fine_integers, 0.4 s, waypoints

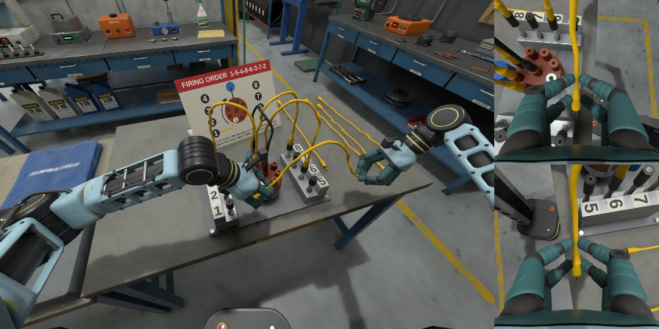R 480 -351 136, -7 55 -83, 99 14 0, 3, tips 19 -11 129, 19 9 129, -19 12 130, -19 -13 130. L 410 -44 170, 23 -59 -78, -93 -37 1, 3, tips 19 10 130, 19 -9 130, -19 -13 130, -19 13 131. Base. Head 0 49. Camera 132 -1 591, 66 0 -75, 0 -100 0
47959,-35097,13620,-17391,-20060,-5252,332,1878,-1085,12947,1857,866,12877,-1857,1213,13033,-1857,-1265,13042,40976,-4378,16975,21991,-14796,7747,340,1859,1014,12999,1857,-947,13008,-1857,-1325,13033,-1857,1250,13087,0,0,0,-17,8508

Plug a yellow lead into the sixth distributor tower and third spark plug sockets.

46653,-25765,17130,-17618,-16796,-8034,0,1883,918,11851,1857,-2028,10981,-1857,-2181,10834,-1857,2136,10844,43059,-786,18706,20948,-13326,9775,0,1859,704,12897,1857,-430,12800,-1857,-609,12828,-1857,402,12757,-4,-1,-1,-22,8510
